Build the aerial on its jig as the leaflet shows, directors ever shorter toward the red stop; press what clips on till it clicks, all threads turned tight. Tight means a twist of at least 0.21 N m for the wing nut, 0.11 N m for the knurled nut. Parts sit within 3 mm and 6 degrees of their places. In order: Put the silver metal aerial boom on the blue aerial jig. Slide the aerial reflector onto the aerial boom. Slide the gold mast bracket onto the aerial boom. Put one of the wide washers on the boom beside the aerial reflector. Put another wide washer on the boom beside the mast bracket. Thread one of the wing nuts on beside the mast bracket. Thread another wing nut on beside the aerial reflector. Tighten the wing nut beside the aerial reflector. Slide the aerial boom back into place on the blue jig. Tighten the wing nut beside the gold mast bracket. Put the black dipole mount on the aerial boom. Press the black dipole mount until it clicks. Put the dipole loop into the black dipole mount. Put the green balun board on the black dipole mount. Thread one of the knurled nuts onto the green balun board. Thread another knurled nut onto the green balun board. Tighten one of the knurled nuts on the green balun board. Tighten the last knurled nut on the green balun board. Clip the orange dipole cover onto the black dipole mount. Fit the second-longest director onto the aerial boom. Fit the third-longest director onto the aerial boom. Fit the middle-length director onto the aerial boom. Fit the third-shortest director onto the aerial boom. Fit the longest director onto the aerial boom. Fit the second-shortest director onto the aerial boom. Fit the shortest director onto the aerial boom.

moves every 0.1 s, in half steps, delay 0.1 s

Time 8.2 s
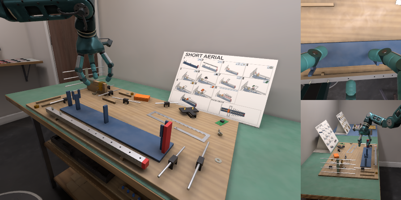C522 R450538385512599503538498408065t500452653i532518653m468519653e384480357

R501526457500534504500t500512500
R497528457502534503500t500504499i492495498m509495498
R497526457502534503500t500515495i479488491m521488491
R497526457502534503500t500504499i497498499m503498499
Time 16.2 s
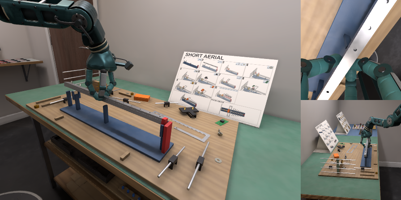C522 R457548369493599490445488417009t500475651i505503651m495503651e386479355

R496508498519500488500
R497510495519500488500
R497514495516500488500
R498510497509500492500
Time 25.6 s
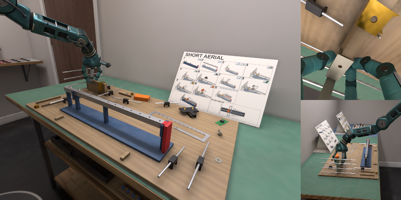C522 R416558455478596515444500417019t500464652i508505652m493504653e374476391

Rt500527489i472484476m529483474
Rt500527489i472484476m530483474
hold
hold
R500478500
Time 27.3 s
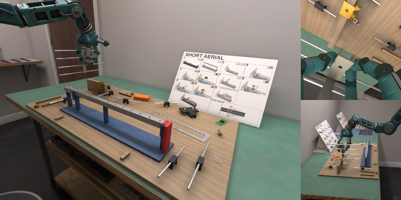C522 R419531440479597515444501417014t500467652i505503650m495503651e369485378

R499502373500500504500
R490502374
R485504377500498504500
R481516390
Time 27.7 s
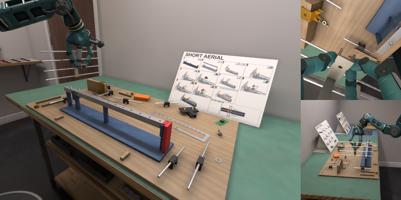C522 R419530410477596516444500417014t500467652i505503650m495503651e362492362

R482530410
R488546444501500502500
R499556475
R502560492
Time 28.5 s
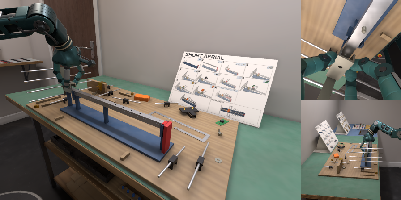C522 R417546393475595516444500417014t500467652i505503650m495503651e357495356

hold
hold
R503498501498500504500
R503498501498500508500
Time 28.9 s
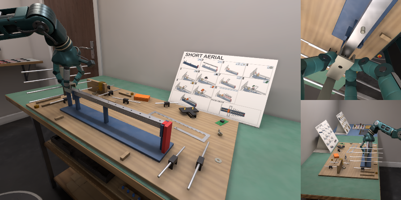C522 R417546393476596516444500417014t500467652i505503650m495503651e357495356

R504502500
R505510497
R505508497
R503504498
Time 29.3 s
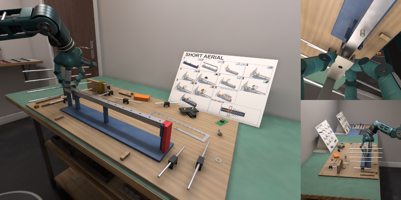C522 R418547393472595515444497417014t500467652i505503650m495503651e359494357

hold
R498502501
hold
R498502501
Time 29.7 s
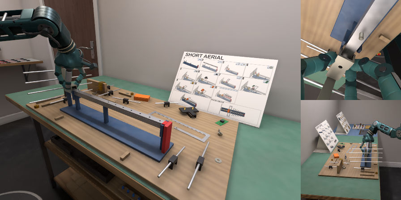C522 R418548393472595516444497417014t500467652i505503650m495503651e359494356

hold
R497500499
R499500498
R501502497
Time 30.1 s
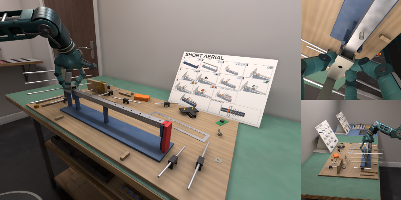C522 R418548393472595516444497417014t500467652i505503650m495503651e359494356

hold
R502502499
hold
R501502502
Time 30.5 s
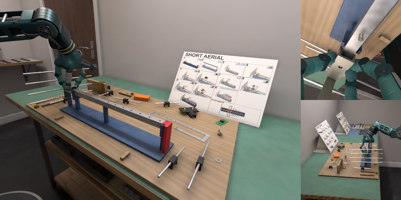C522 R418549393472595516444497417014t500467652i505503650m495503651e359494356

R499502503
hold
R498502501
R500504500
R499504498
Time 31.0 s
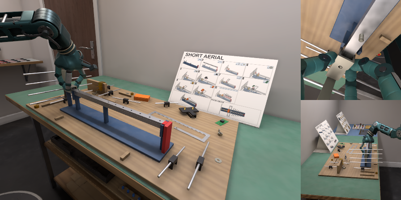C522 R418549393472595516444497417014t500467652i505503650m495503651e359494356

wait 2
R500500500
hold
R500504500
R500508500
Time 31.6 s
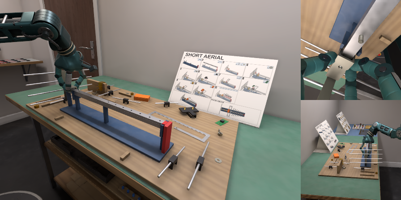C522 R418550393472595516444497417014t500467652i505503650m495503651e359494356

R500508500
R500506500t500520493i478487484m523487482
Rt500507498i492495495m509495495
Rt500499500i501500500m499500500
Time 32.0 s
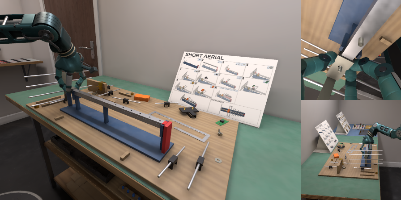C522 R418551393472595516444497417014t500466652i505503650m495503652e359494356

Rt500499500
Rt500499500i501501500m499501500
Rt500499499i501501499m499501499
Rt500495500i506503500m494503499
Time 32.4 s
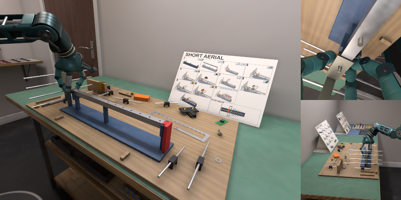C522 R418551393472595516444497417019t500464652i507504651m493504652e359494356

Rt500487500i519511501m482510499
Rt500485500i526515501m472516499
R500500500t500492500i520512501m478512500
Rt500499501m488507501
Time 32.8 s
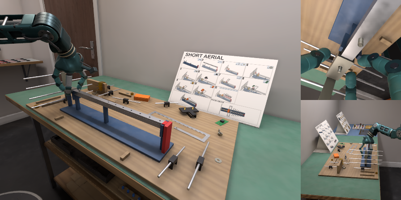C522 R418551393472595516444497417051t500452652i523513652m477513651e359494356

Rt500503501
Rt500504500m500500501
Rt500504500
Rt500504500
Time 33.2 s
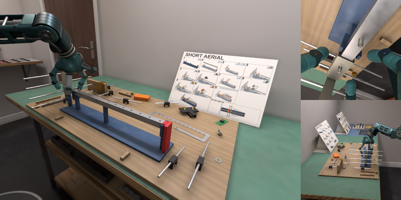C522 R418552393472595516444497417068t500453652i534520652m466520652e359494356

Rt500504500
Rt500504500
Rt500505500
hold
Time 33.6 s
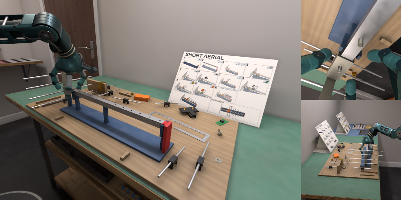C522 R418551393472595516444497417064t500457653i534520652m466520652e359494356

hold
hold
hold
R500478500t500499500i501501501m499501500
R501456502
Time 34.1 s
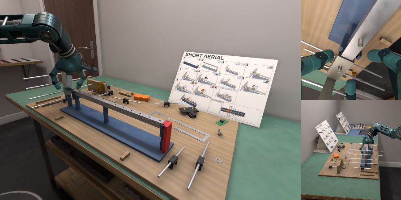C522 R418551393472595516444497417062t500461653i534520652m466520652e359494356

R503444505499500498500
R504444510497500499500
R506442513497500499500
R510442520497500499500
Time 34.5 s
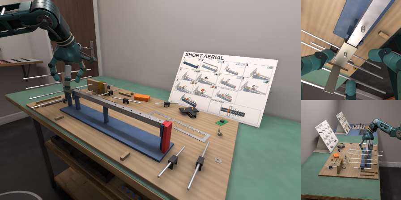C522 R418540394473595515444497417064t500460653i535520653m465520652e361493357

R521444541494500494500
R532450567491498489500
R539470596489498486500
R541488616489498483500
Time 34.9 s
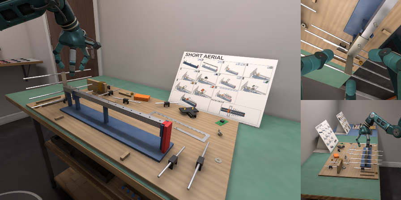C522 R422530402477597511444496417064t500460653i535520653m465520652e365491362

R538498625490498480500
R531504625492498479500
R521524617493498481500
R513550600496498482500
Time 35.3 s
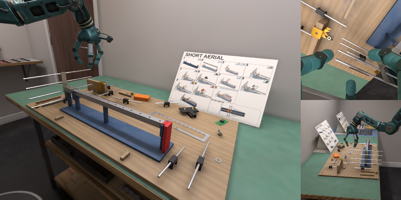C522 R430529426489599503445496417064t500460653i535520653m465520652e372485376

R508580573498498485500
R504596545499500491500
R501590525501500494500
R502568511
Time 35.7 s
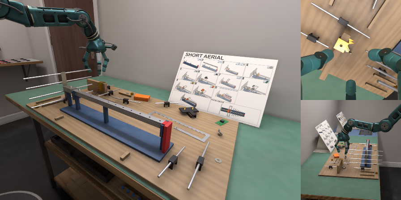C522 R432543443498600499446498416064t500460653i535520653m465520652e373479386

R499540503
hold
hold
hold
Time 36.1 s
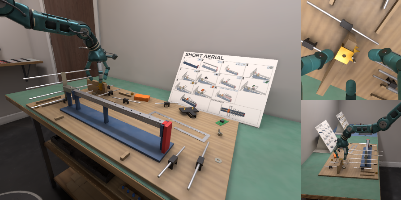C522 R432552444499600500446500416064t500460653i535520653m465520652e374477388

R503510498499502498500
R505520497
R503524498500502500500
R502522499
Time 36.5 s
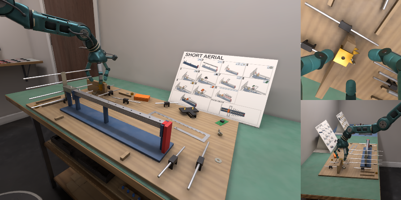C522 R433555444500600500445500416064t500460653i535520653m465520652e375476389

R500516500
R500512500
hold
hold
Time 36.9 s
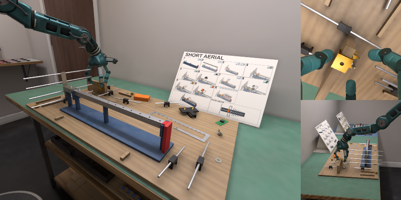C522 R433558444500600500445500417064t500460653i535520653m465520652e377475390

hold
Rt500505500i495497500m504498500
hold
Rt500505500i495497500m504498500
Rt500505500i495497500m504498500
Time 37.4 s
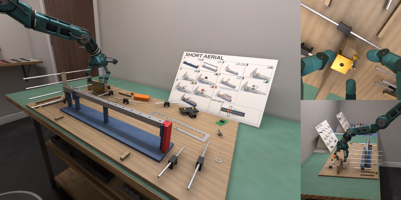C522 R433558444500600500445500417056t500464653i531518653m468518652e377475390

Rt500502500i495497500m504498500
Rt500500499i495497500m504498500
Ri495497499m504498500
Ri495497500m504498500
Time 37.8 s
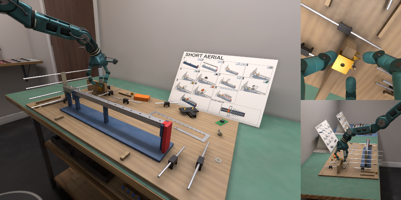C522 R433558444500600500445500417048t500465652i525515653m473516652e377475390

Rt500499500i495497500m504498500
Ri496498500m504498500
Ri495497500m504498500
Ri495497500m504498500
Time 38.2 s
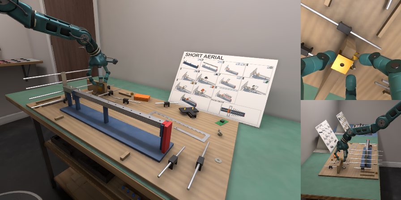C522 R433558444500600500445500417041t500464652i520511653m477513652e377475390

Ri495497500m504498500
Ri495497500m504498500
Ri495497500m504498500
Ri495497500m504498500
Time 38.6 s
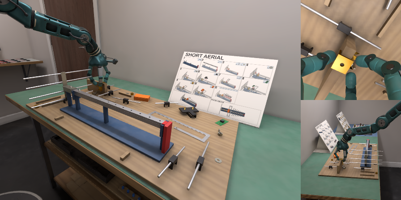C522 R433558444500600500445500417034t500464652i515509653m481511652e377475390

Ri495497499m504498500
Ri495497499m504498500
Ri495497500m504497500
Rm504497500
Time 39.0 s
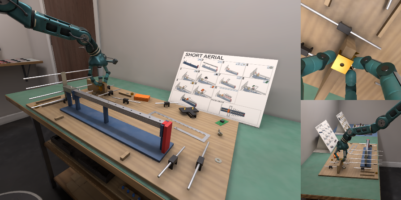C522 R433558444500600500445500417025t500464652i508505652m486508653e377475390

Ri501500500m505497500
Rm505497500
Rm505497500
Rm505497500
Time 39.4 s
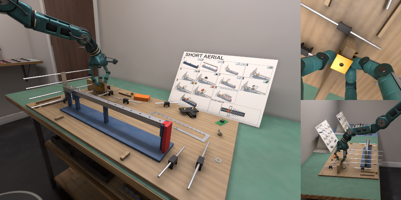C522 R433558444500600500445500417022t500463652i508505653m491505653e377475390

Rt500504499i494497497m505497497
Rt500513496i484491490m514492489
Rt500520493i476486482m522487481
Rt500521493i475486481m524486480
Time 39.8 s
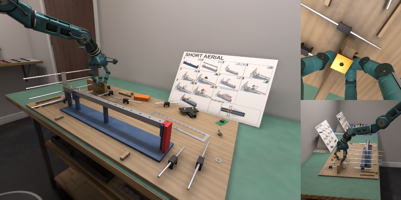C522 R433558444500600500445500417017t500465652i506504652m494503652e377475390

Rt500521493i476486481
hold
hold
R500478500
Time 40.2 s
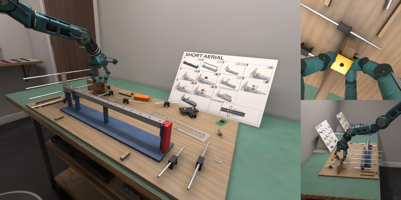C522 R433558444500600500445500417015t500466652i505503651m494503651e377475390

R500456500
R499446498
R500444496
R501438490
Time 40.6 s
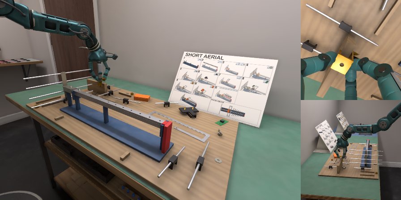C522 R433550444500600500445500417015t500466652i505503651m494503651e373479387

R502428485
R504414472
R507406458500500500500
R506428442
